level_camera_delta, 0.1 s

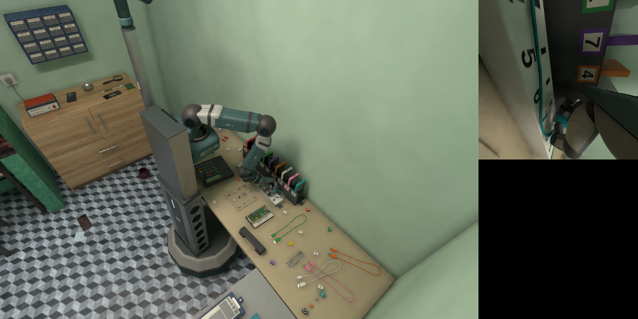R 225 1213 869, 45 68 -58, 84 -10 53, 2, tips 13 35 105, 19 59 108, 6 45 62. Base. Camera 1249, 1 73 69, 100 -1 0

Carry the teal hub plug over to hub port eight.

R499500501493496496498t501502499i500498499m500500500 B500500500
